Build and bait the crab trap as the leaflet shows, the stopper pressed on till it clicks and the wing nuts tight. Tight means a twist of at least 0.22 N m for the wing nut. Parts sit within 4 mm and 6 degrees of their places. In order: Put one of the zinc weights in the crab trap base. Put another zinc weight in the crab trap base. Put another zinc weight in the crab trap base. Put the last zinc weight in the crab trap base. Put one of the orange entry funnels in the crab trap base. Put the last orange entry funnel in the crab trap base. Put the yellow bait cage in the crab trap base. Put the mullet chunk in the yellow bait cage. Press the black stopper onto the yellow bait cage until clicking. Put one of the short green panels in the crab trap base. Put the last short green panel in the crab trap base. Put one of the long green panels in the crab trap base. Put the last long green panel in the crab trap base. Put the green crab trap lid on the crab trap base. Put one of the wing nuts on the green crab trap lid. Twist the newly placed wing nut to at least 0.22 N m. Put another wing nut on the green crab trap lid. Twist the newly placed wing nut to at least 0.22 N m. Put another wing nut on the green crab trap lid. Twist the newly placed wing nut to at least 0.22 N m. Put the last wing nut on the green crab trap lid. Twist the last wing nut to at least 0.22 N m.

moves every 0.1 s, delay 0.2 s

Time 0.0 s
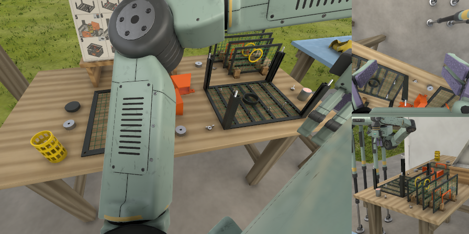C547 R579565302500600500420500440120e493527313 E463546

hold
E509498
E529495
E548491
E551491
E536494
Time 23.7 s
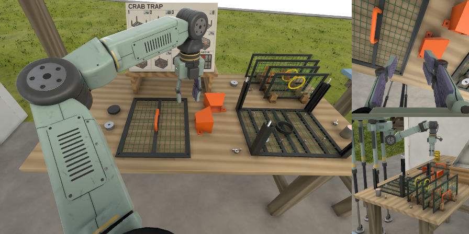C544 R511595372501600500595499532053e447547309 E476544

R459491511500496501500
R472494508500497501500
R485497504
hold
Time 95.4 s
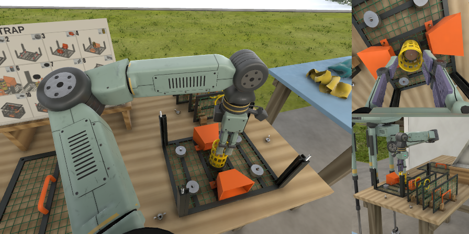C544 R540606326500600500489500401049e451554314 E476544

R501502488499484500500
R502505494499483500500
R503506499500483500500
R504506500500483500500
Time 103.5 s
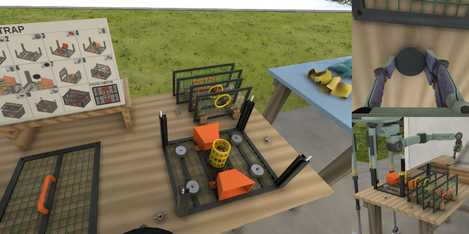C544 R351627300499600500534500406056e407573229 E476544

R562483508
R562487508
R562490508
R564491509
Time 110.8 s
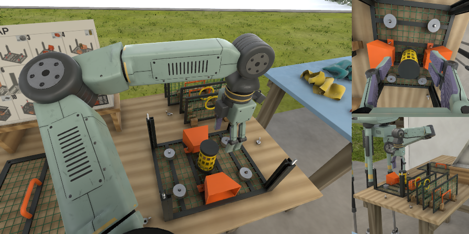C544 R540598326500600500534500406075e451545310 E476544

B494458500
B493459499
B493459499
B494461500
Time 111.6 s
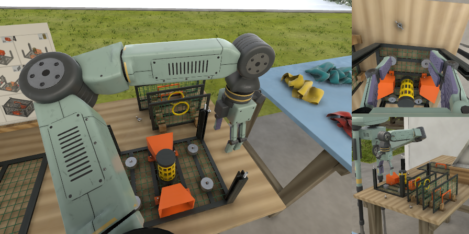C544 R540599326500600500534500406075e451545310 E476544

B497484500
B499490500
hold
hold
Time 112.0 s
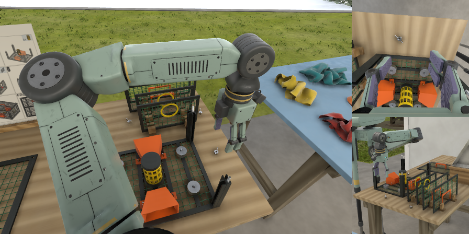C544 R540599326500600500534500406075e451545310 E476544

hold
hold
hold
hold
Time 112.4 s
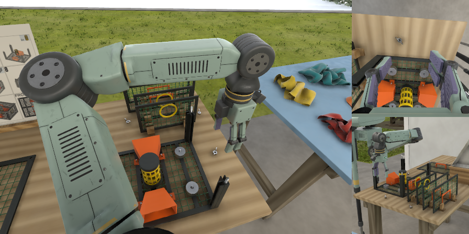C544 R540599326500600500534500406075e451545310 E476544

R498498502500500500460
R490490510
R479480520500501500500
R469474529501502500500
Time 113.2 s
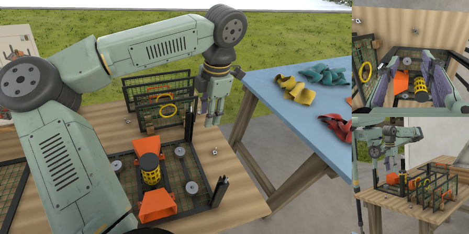C544 R525587340500600501532500405041e445545305 E476544

R455495543502502501500
R458499542502503501500
R462501537
R473505526501501501500
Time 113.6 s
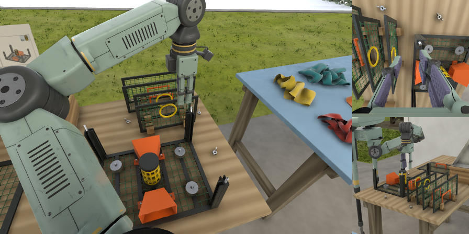C544 R506583358500600503528502404035e439547302 E476544

R483509517
R493508508
hold
hold
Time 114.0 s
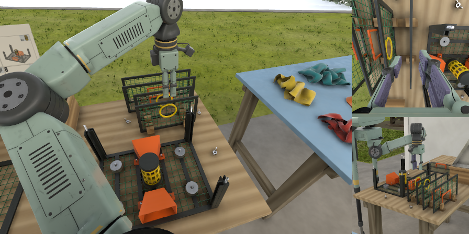C544 R495585368500600503527503404035e438550302 E476544

hold
R500517499501500500500
R500534498
R500539499
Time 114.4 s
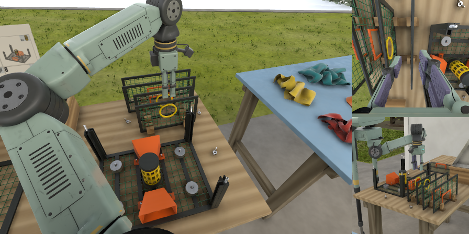C544 R495586368499600504527504404035e437550302 E476544

R501533500
R500519500
R500506500
hold
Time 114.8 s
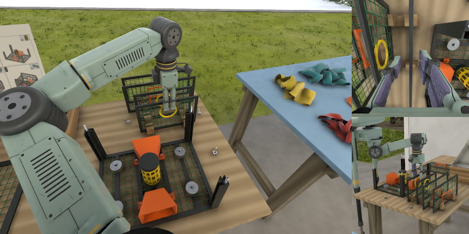C544 R495601368499600504527504404035e434557302 E476544

hold
R500500500500500501464
hold
hold
hold
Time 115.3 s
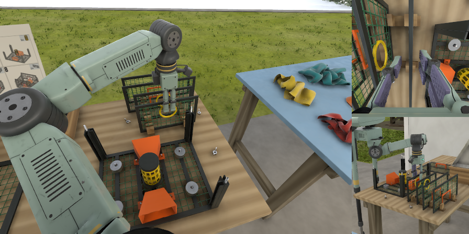C544 R495602368499600504527505404035e434558302 E476544

hold
hold
hold
hold
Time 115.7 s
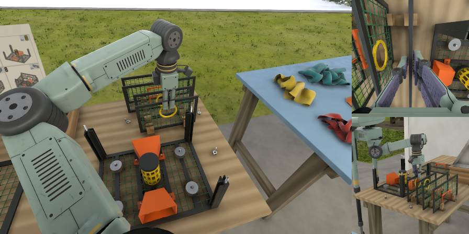C544 R495602368498600504527505404005e434558302 E476544

hold
hold
hold
hold
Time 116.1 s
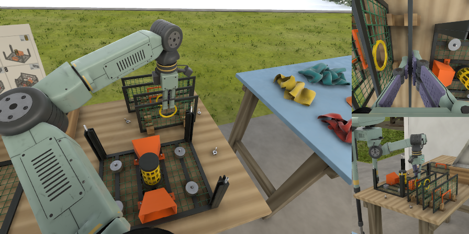C544 R495602368498600504527504404005e434558302 E476544

R500483500
R501464499
R505449492500496500500
R509444485500490500500
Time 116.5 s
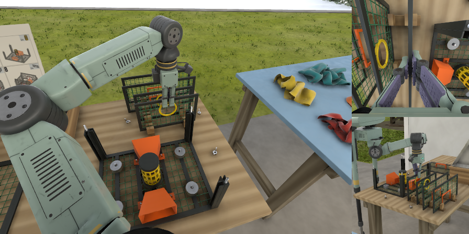C544 R495597368498600504527504404005e435557301 E476544

R512443480500483500500
R514444477499478499500
R516449474499475499500
R517455472499472499500
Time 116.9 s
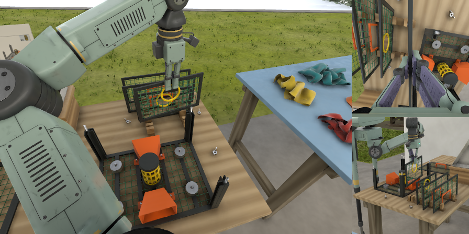C544 R499573361498600504544504410005e439544299 E476544

R518466469499469500500e509475488
R520477467499467499500e505487493
R520489467499466499500e502496498
R520495466499465499500e500497496
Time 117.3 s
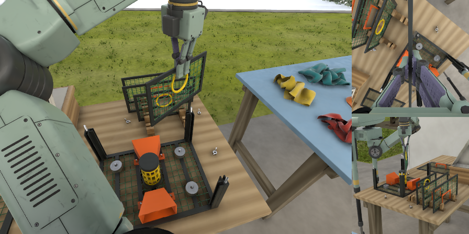C544 R507556348498600502578503438005e444530294 E476544

R521499465499464498500e500491491
R521500466499465498500e500492492
R521501467499467499500e501496497
R519503470500471499500e501500501
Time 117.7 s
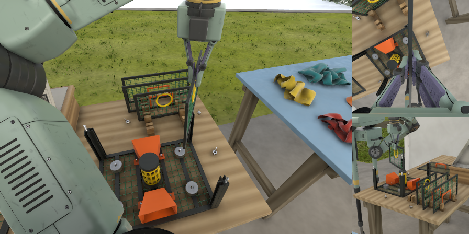C544 R516554333499600501599501486005e444527291 E476544

R514508477500479499500e499506506
R509511485499488499500e498512510
R504508493499495499500e499510508
R502503498
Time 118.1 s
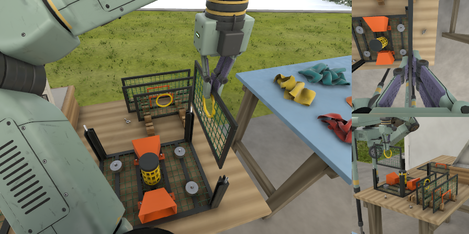C544 R523556322500600501597500523005e444527291 E476544

hold
hold
hold
R500502500
R501504499501500501500e501503504
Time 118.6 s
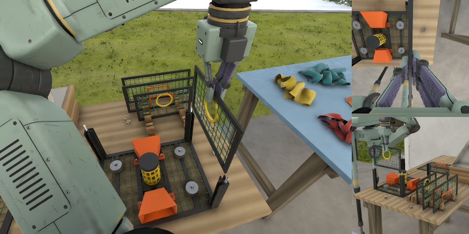C544 R524557321500600501597499525005e444529293 E476544

R502505498501499501500e501504506
R503504498501499501500e501504506
R501504498501500501500e500505505
R501505498502500501500e500507505
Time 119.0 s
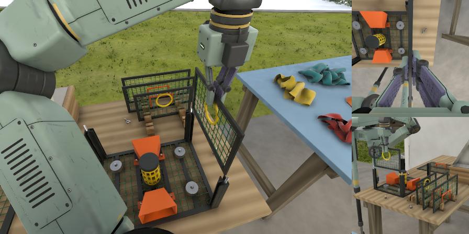C544 R525560320499600502597500526005e444530294 E476544

R500504499502500500500e499506504
R500504501
R499504502
R500505501
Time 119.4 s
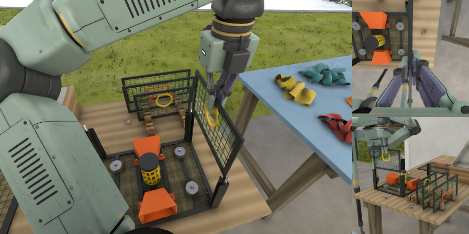C544 R525562320499600504597500526005e444533296 E476544

R500505500501500501500
R500505499
R500503498500500500500
R501502496
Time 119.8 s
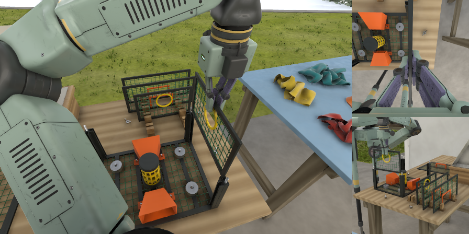C544 R525564320498600505597501526005e444534297 E476544

R502501495
R501501497499500500500
R500503500497500499500
R499504502495500499500
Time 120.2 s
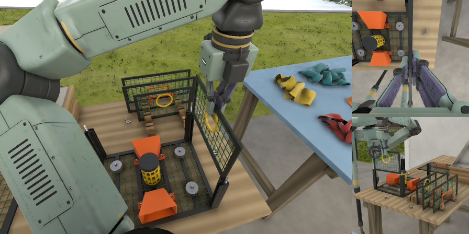C544 R525565319498600506597501526005e443534296 E476544

R499504502495500499500
R500504502496500499500
R500505501
R500505501
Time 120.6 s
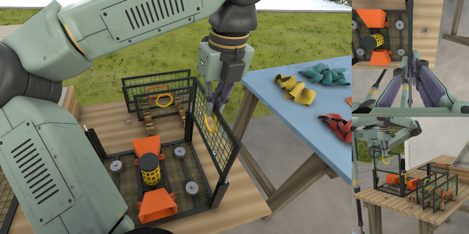C544 R525567320499600501597501526005e443535297 E476544

R499504501
hold
hold
hold
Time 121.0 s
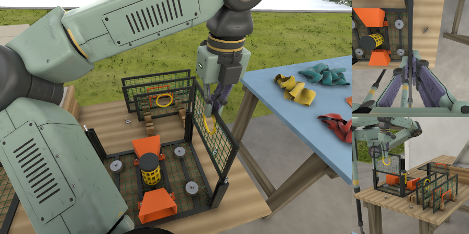C544 R525569321499600500597501526005e443536298 E476544

R500513501
R500528501
R500536501
R500536500e493518505
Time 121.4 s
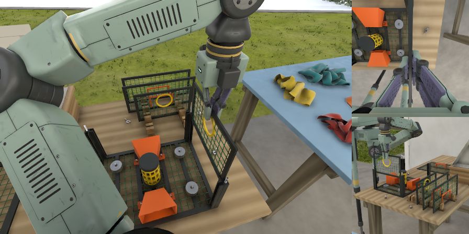C544 R525573321499600500597501526005e442537298 E476544

R500537499
R500538500
R500534500
R500528500
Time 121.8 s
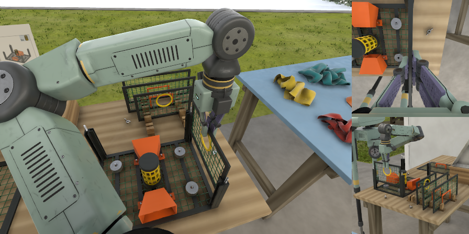C544 R525589321499600500597501526005e439544300 E476544

R499523500
R500516500
R500508500
R500502500
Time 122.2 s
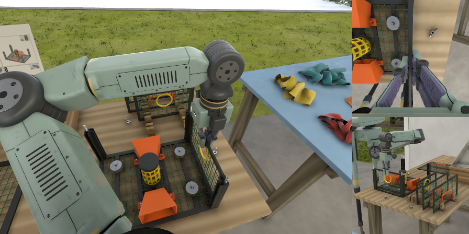C544 R524601321499600500597501526005e437549301 E476544

hold
hold
R500500500501500500518
hold
hold
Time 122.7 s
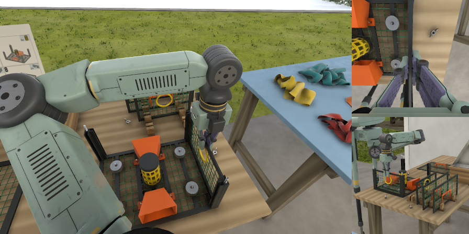C544 R525602321500600499597501526005e437550301 E476544

hold
hold
hold
hold
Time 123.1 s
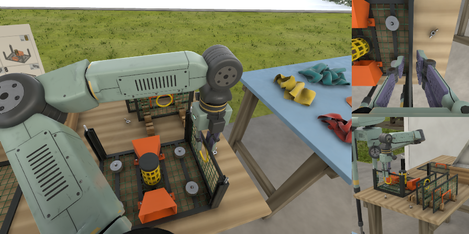C544 R525602321500600500597500526024e437550301 E476544

hold
R498482504500502500500e501498500
R495466510500506500512
R488463523499515501500
R480470537499525501500
R476479545500531501500e500500500
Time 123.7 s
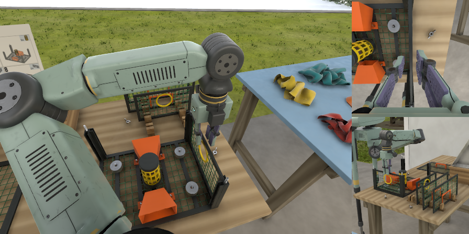C544 R524595323500600500598500522024e437549301 E476544

R474486548501534501500e501497499
R475491547501534502500e502493498
R476495546501534501500e504499503
R476497546501534501500e504500504
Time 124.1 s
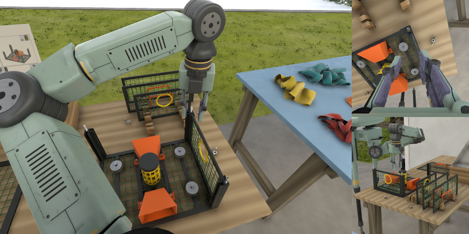C544 R514585341499600500598501480036e438549301 E476544

R475498546501535501500e506497504
R475498547502535501500
R475499548502535501500
R476501545502532501500
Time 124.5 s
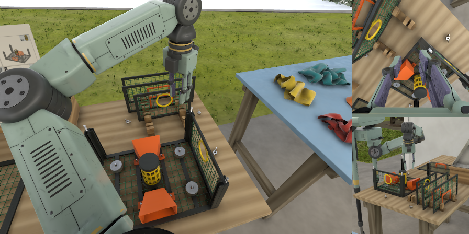C544 R504583360498600501576502435036e440548303 E476544

R478502542502529501500
R484505532502521501500
R489509521502512501500
R494508510501506501500
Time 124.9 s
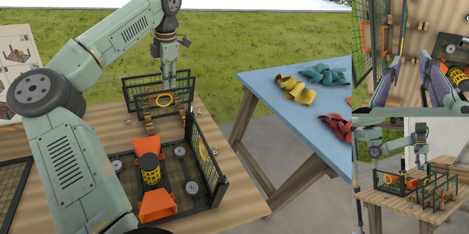C544 R494583379499600503538503407036e444552308 E476544

hold
R501500500501500500500
hold
R500503500
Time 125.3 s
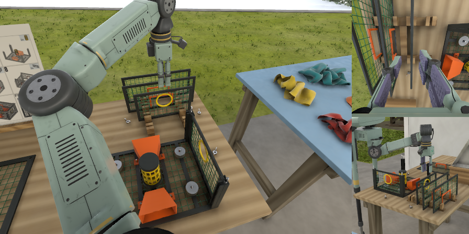C544 R491586385498600504527504404036e446553310 E476544

R500518501e495500496
R500533501499500499500e492504495
R499538500
R500534500
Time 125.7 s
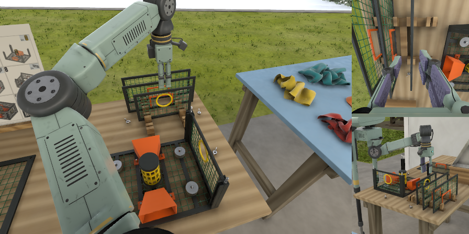C544 R491589385499600505527505404036e445553309 E476544

R500518500
hold
hold
R500500500
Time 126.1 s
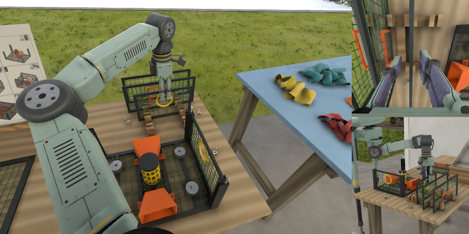C544 R491602385499600504527504404036e442558309 E476544

R500500500500500500464
hold
hold
hold
hold
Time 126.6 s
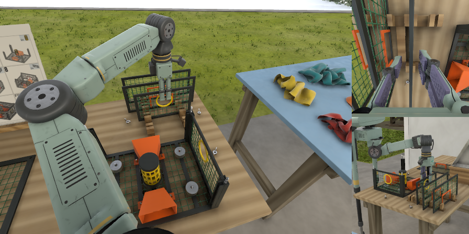C544 R491602385499600504527504404031e442558309 E476544

hold
hold
hold
hold
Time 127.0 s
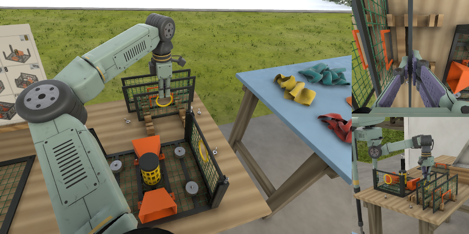C544 R491602385499600504527504404005e442558309 E476544

hold
hold
hold
R500482500
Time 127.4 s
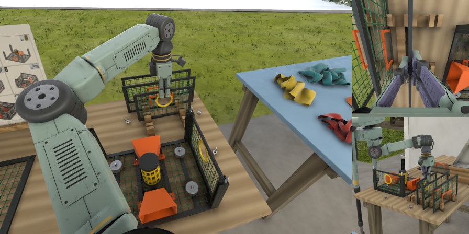C544 R491602385499600504527504404005e442558309 E476544

R499465497501499500500
R492460484501494500500
R482464468500487500500
R475470458499480500500
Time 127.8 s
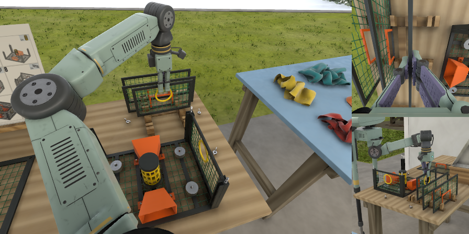C544 R490592384499600505529505404005e443554308 E476544

R472476452498475499500
R472478450498473499500
R471478449498472499500
R472478450499473500500
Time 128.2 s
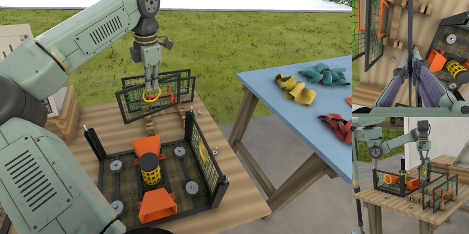C544 R480580365499600504557504418005e432547295 E476544

R471479449499472500500
R471479449498472499500
R471478449498472498500
R471478450499472499500
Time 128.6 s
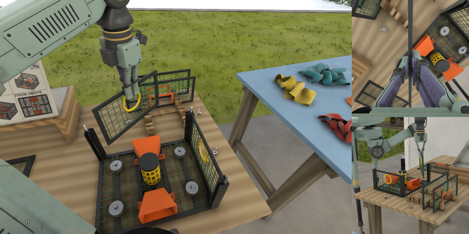C544 R468571344498600503585503447005e422540274 E476544

R472478450499472499500
R472479449499472499500
R472480449499473499500e499498447
R472483450499474499500e497507454
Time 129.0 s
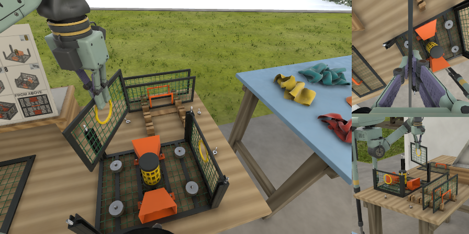C544 R456562322499600502599501485005e418535250 E476544

R474488456499477499500e496512462
R480498467499484499500e498511470
R488506479499491500500e499510479
R495506490499496500500e499506490
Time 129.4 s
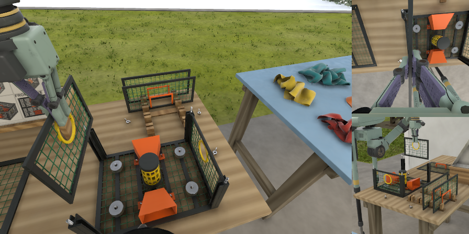C544 R445556302500600502598500521005e417538229 E476544

hold
R500500500
hold
R500500500
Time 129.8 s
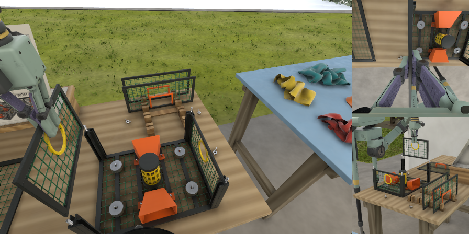C544 R443558299500600501597500526005e417540223 E476544

R500502500
R500504500501500501500
R500505500502500501500
R501505499502500501500e501501493
R501505499502500500500e503498490
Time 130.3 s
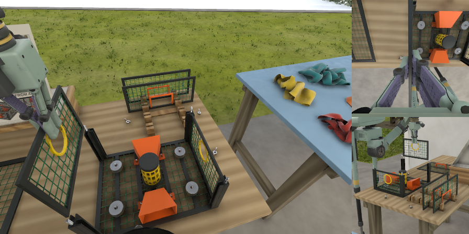C544 R443559299499600501597501526005e417541223 E476544

R500504499502500500500e503499491
R499504501
R499504502501500501500
R500505501
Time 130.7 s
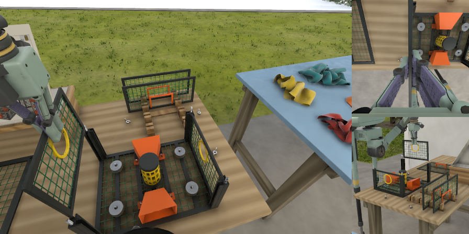C544 R443562298499600504597500526005e417541219 E476544

R501505500
R500505500e503497494
R500504498e504495492
R501502495
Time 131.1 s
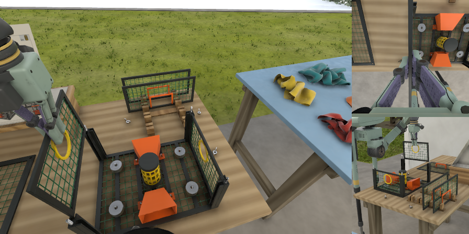C544 R443564299498600505597501526005e417542219 E476544

R502500495
R501501497499500500500
R500503500497500499500
R500504502496500498500
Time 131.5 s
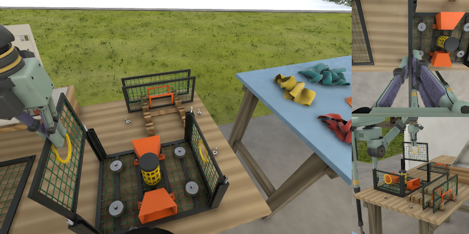C544 R443565297498600506597501526005e418541216 E476544

R500504502495500498500
R499504501496500499500
R499505501497500500500
R500505501
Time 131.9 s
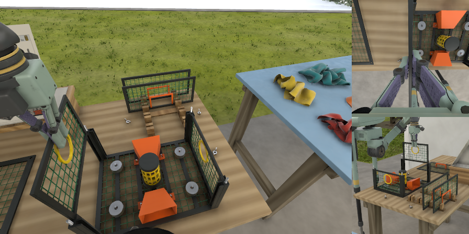C544 R443567298499600502597500526005e418541218 E476544

R500504502
hold
hold
R500500500
